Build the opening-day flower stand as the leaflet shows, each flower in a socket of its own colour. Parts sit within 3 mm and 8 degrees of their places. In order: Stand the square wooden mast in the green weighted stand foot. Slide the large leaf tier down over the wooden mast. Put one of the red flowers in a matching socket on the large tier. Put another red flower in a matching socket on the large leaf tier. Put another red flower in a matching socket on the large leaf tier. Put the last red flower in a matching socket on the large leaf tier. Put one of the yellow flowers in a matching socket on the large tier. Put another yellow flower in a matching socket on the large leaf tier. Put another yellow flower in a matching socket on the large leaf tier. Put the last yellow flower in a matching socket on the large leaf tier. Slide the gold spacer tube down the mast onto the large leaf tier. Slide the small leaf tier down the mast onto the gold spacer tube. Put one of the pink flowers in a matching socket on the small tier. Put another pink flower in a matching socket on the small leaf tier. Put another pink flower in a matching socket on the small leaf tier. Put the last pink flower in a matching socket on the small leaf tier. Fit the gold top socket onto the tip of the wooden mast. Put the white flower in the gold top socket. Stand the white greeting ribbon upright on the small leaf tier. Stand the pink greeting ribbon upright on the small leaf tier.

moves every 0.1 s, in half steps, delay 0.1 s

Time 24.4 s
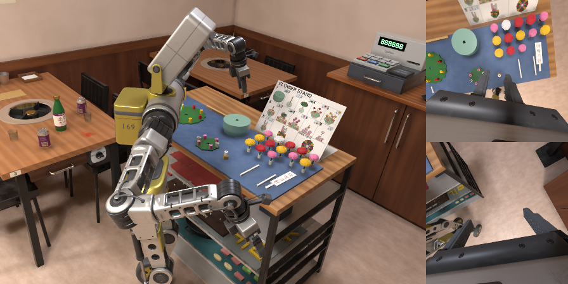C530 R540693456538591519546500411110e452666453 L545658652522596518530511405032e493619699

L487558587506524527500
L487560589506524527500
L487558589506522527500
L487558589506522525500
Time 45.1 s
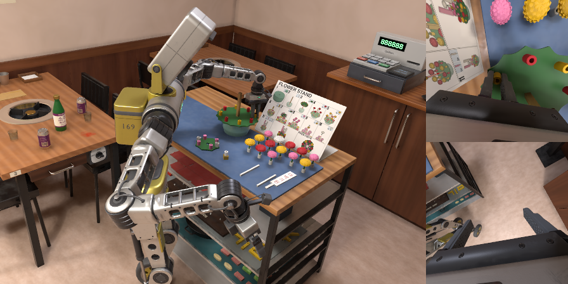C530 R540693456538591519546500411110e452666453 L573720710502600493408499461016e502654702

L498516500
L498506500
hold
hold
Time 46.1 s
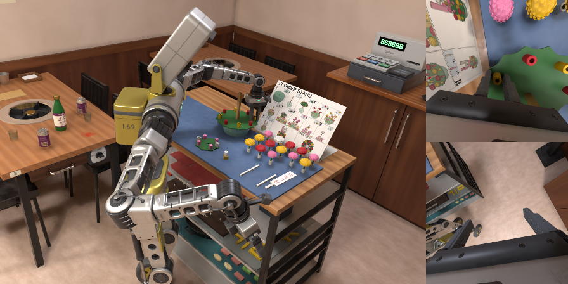C530 R540693456538591519546500411110e452666453 L573723710502600493408499461026e502655701

L500496500
L500486500
L500470498
L500456492498502500500
L501458475496506499500
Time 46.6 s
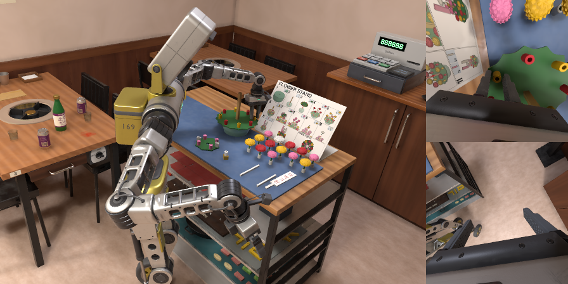C530 R540693456538591519546500411110e452666453 L573720710502600493408499461026e501654702

L503476450493510497500
L504494423489514498536
L503504401483518498500
L504506388481520496500
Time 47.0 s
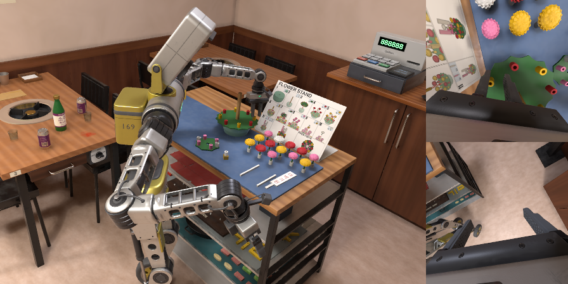C530 R540693456538591519546500411110e452666453 L573714700503599488406499467044e500653702

L505504386481522496500
L504504387483522498500e517500492
L505504386483522496500
L504504387481522496500
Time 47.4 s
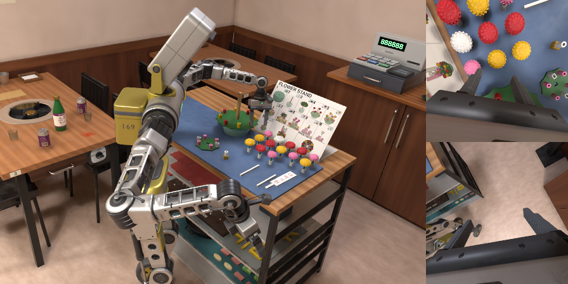C530 R540693456538591519546500411110e452667453 L574716677502597474402498483062e502654701

L504504387481522498500
L502506399483520498500
L502510416487516497500
L502516442491510498500
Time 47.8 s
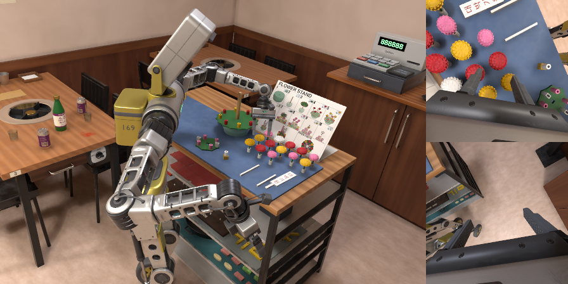C530 R540693456538591519546500411110e452667453 L575716653499593462400499498062e508657698

L502520471494504499500
L500518492
hold
hold
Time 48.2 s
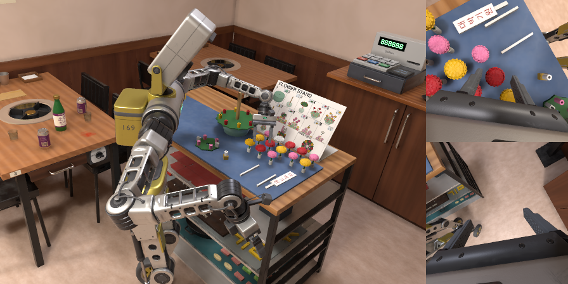C530 R540693456538591519546500411110e452667453 L575720645498591458400500503062e510659696

hold
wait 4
L500510500500502500500
L502524500
L502540500
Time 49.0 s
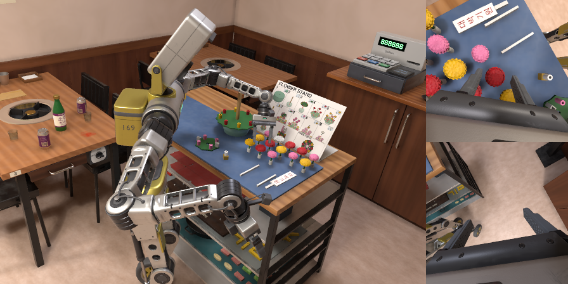C530 R540693456538591519546500411110e452667453 L575721645498591458400500503062e510660696

L500548500502500498500
L498542500
L500528500500500500500
L500514500
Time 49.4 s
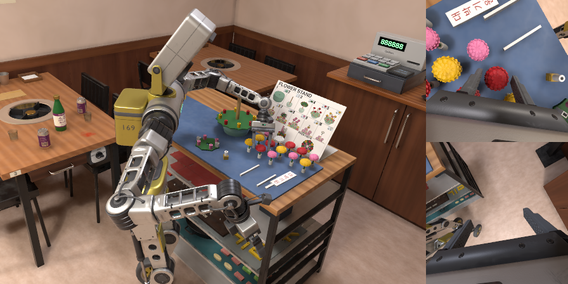C530 R540693456538591519546500411110e452667453 L575730645499591458400500504062e511663695

hold
hold
L500500500500500500479
hold
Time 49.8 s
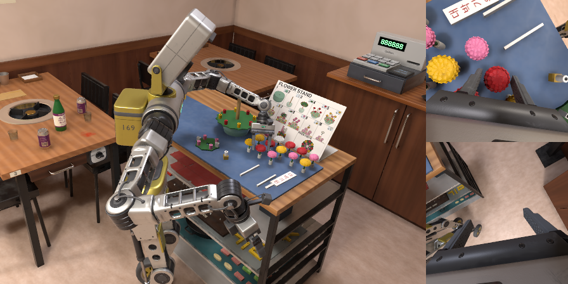C530 R540693456538591519546500411110e452667453 L575732645498591458400500504062e511664694

hold
hold
L500498500500500500490
L500490500500500500490
L500478500500500500490
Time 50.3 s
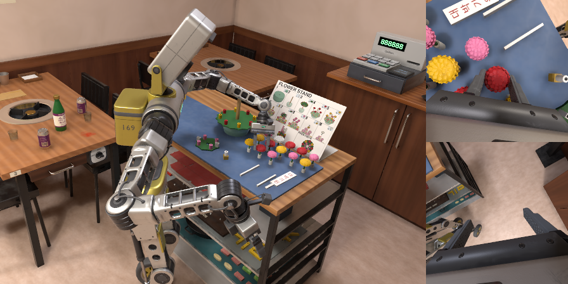C530 R540693456538591519546500411110e452667453 L575731645498591458400500504048e511664694

L500464500
L500450500
L499434506500498500500
L499420515500496500500e490468512
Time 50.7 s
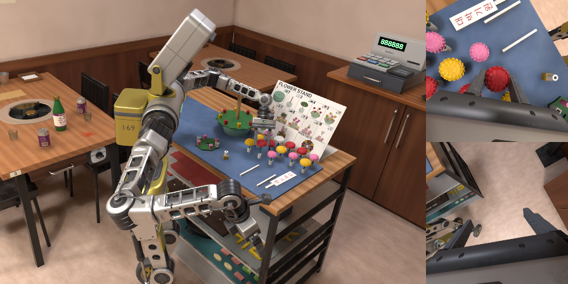C530 R540693456538591519546500411110e452667453 L575723645499591458400500504048e510661695

L497410533500490500500e480462519
L494412555500484500500
L491428578500476500500
L490446594500472500500
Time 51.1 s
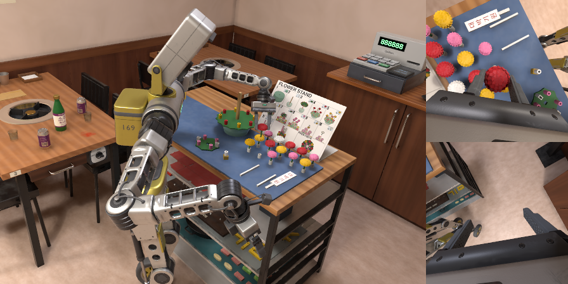C530 R540693456538591519546500411110e452667453 L574704654503591458400501494048e505654699

L490466605498470500500
L489480609498468502500
L488488611500466502500
L488490611502466500500
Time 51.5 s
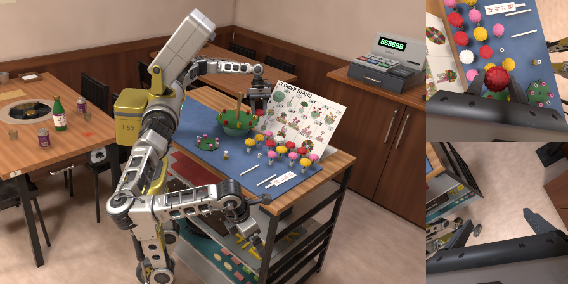C530 R540693456538591519546500411110e452667453 L572698677512590459404500472048e495652705

L488490611502466500500
L490490613500466500500
L490492613500466500500
L488492611500466500500
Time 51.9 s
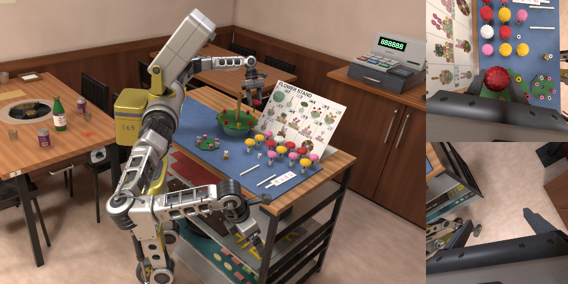C530 R540693456538591519546500411110e452667453 L569695701522591463414500448048e487651707

L487498607502468500500
L489508597502470500500
L493532571500478500500
L497548544500488500500
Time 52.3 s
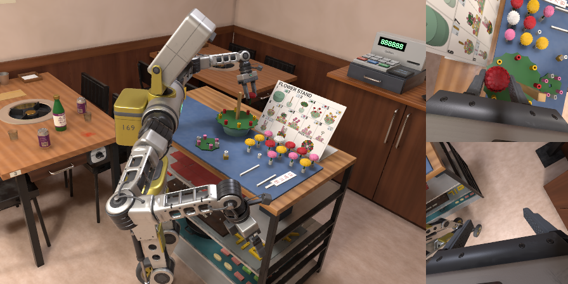C530 R540693456538591519546500411110e452667453 L567696722530590469428500430048e486651708

L498546519502494502500
L499532506
L500516500
hold
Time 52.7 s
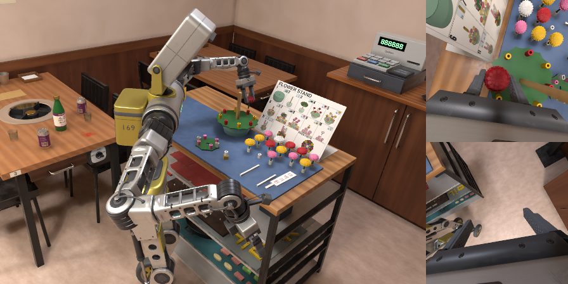C530 R540693456538591519546500411110e452667453 L567705726530591471431500428048e486652708

hold
hold
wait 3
L500502500500500498500
L500504500
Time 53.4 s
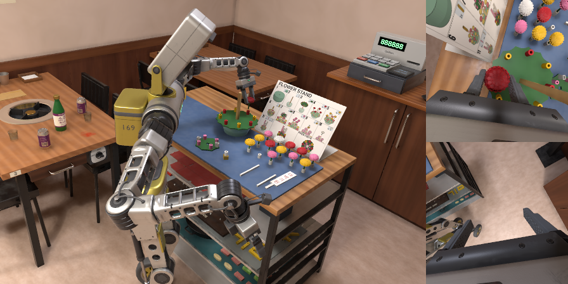C530 R540693456538591519546500411110e452667453 L567705726530591471431500428048e487653708

L500506500500500498500
L500506500500500498500
L500508500
L500510500
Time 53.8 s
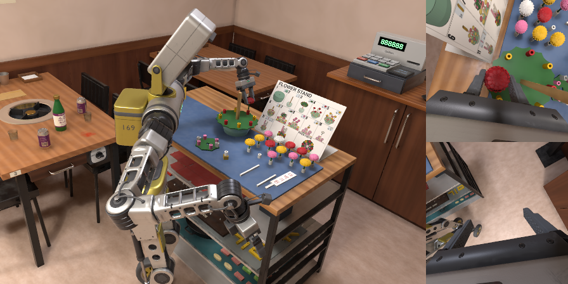C530 R540693456538591519546500411110e452667453 L567706726532590471431501428048e486653708

L500512500
L500512500
L500516500
L500522500
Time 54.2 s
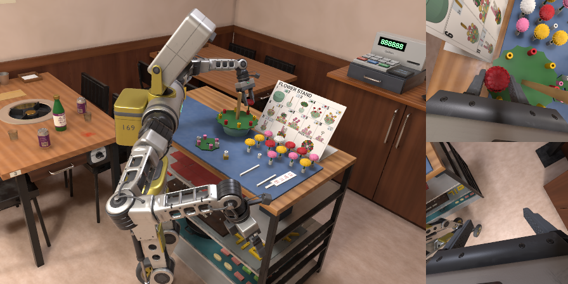C530 R540693456538591519546500411110e452667453 L567709726532590471431501428048e486653708

L500522500
L500516500
hold
L500502500
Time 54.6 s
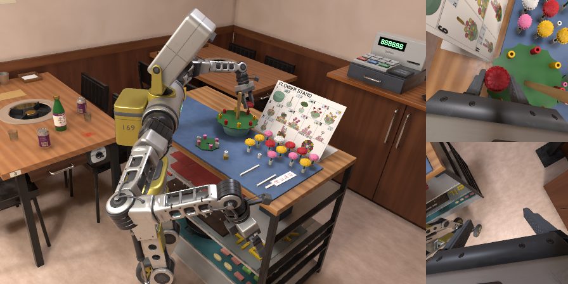C530 R540693456538591519546500411110e452667453 L567713726532590471431501428048e486654708

hold
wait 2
L500500500500500500510
hold
hold
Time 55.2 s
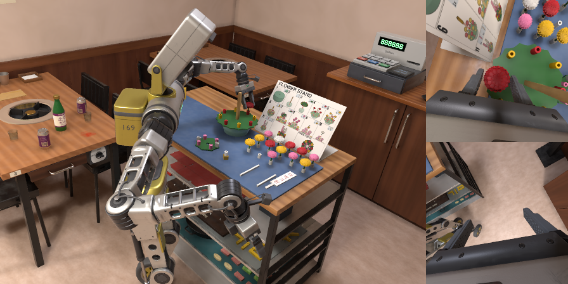C530 R540693456538591519546500411110e452667453 L567713726532590471431501428058e486654707

hold
L500494500
L500486500
L500466500
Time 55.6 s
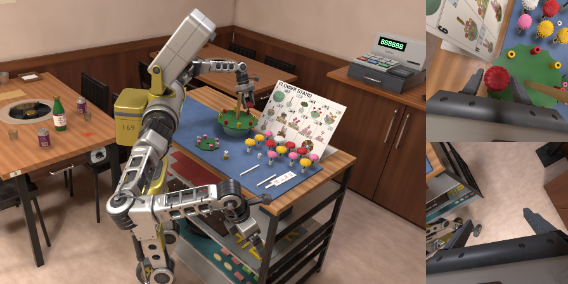C530 R540693456538591519546500411110e452667453 L567711726532590471431501428058e486654708

L500446498
L504434489500496500500
L510436473500492500500
L519454449500484500504
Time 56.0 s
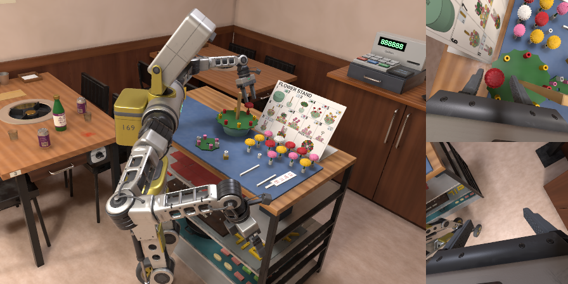C530 R540693456538591519546500411110e452667453 L567700724532590472432501426058e485652708

L526480425500476500500
L533500407498472500500
L535510400498470500500
L535514398498468500500
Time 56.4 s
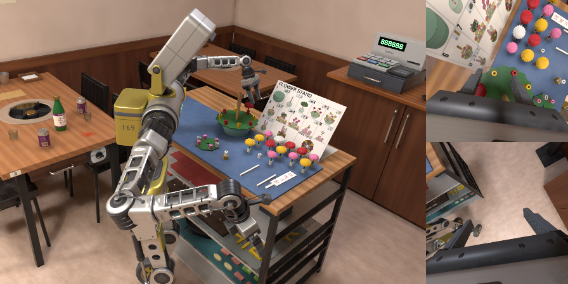C530 R540693456538591519546500411110e452667453 L573697708537590478446501416062e482651709

L535514400498468500500
L535512400498468500500
L535512400500470500500e547502490
L533514400500470502500e555506482
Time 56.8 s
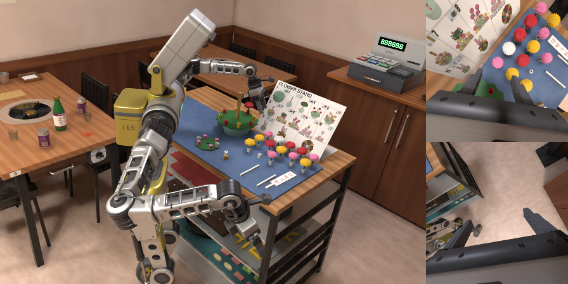C530 R540693456538591519546500411110e452667453 L581700686541590486467501406062e486652708

L533514400498468500500e564512476
L531534407498470500500e565518471
L527554420500474500500e559520471
L520568440500480500500
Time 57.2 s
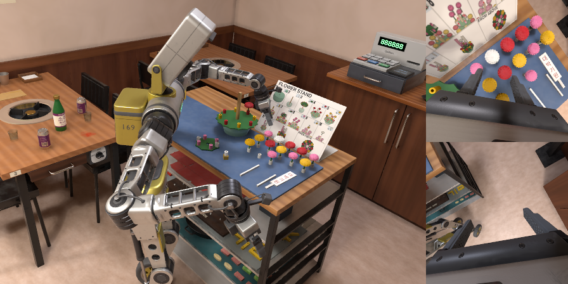C530 R540693456538591519546500411110e452667453 L587705666542591496488501401062e499655703

L512570462498488500500
L506558482498494500500
L501542496
L500522498
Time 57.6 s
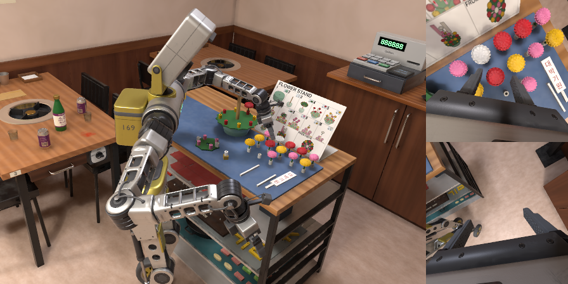C530 R540693456538591519546500411110e452667453 L590718659542591499496500400062e506660698

hold
L500502500
hold
hold
hold
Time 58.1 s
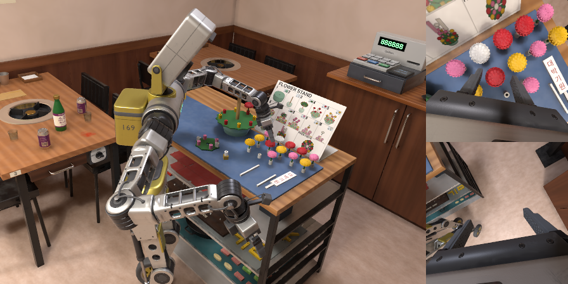C530 R540693456538591519546500411110e452667453 L590720659542591498496500400062e506661698

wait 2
L500510500
L500522500
L500538500
L500548500
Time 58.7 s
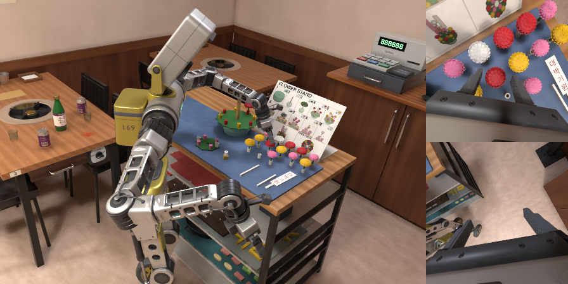C530 R540693456538591519546500411110e452667453 L590723659542591498496500400062e506662698

L500544500
L500528500500500498500
L500512500
hold
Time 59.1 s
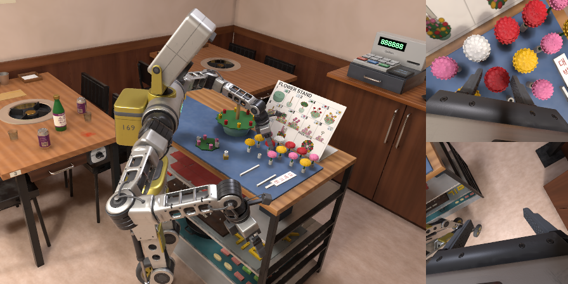C530 R540693456538591519546500411110e452667453 L590731659543590498496500400062e507665697

hold
L500500500500500500479
hold
hold
hold
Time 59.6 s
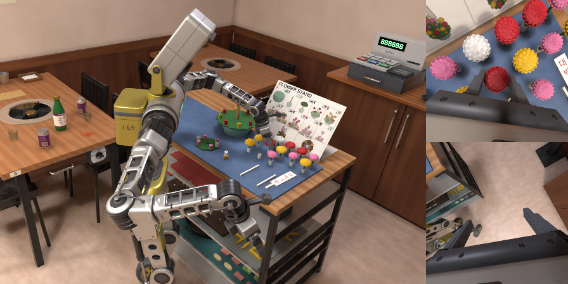C530 R540693456538591519546500411110e452667453 L590731659543590498496500400049e507665697

L500498500500500500490
L500490500500500500490
L500480500
L500468500
L500456500
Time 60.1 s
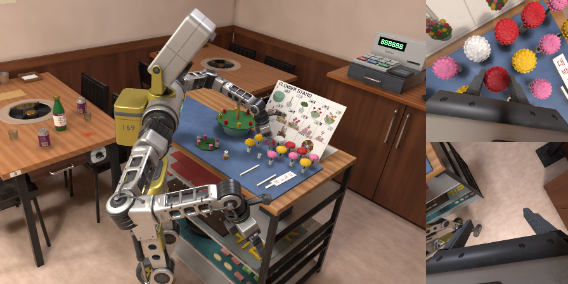C530 R540693456538591519546500411110e452667453 L590729659543590498496500400049e507664697

L498438502
L493424508500504502500e488468513
L487410515500508502500e481464516
L479404525500514500500e470464521
